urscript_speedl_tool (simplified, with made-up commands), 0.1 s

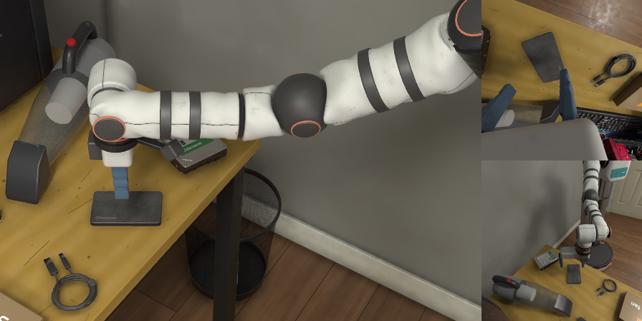R -152 899 860, 0 100 0, 3 0 -100, 96. Camera 992, 3 69 72, 100 -4 0

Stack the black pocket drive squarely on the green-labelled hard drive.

speedl(in_tool([0.002, 0.001, 0.091, 0.00, 0.00, 0.00]), a=5)
rq_move(0)
